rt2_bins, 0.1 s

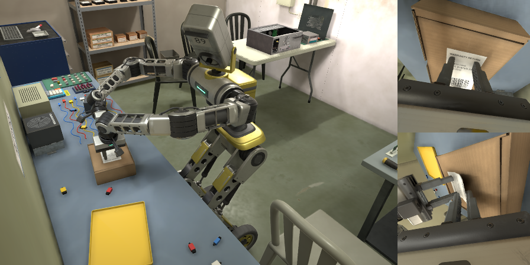R 523 -61 92, 4 79 -62, -3 -62 -79, 12. L 527 13 77, -1 -35 -94, 100 -5 0, 36. Base. Camera 654 999 815, -39 -73 -56, -89 46 1

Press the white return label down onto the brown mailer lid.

0 128 126 129 128 128 128 227 128 128 128 128 128 128 172 128 128 128
